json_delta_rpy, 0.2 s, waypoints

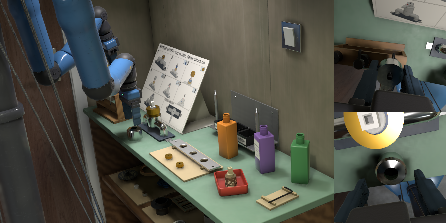R 380 107 80, 0 0 -100, -9 -100 0, 74. L 444 332 237, 23 8 -97, -8 -99 -10, 38. Base. Camera -453 -1584 801, 47 81 -35, 84 -54 -10

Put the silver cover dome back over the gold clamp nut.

{"right": {"position": {"x": -0.5, "y": -0.7, "z": -4.9}, "rotation": {"roll": 0.1, "pitch": 0.0, "yaw": -0.2}}, "left": {"position": {"x": -0.2, "y": 0.3, "z": 0.8}, "rotation": {"roll": 0.0, "pitch": 0.3, "yaw": 0.0}, "grip": 0.30}, "base": {"forward": -0.1, "left": -0.2, "turn_left": 0.0}}
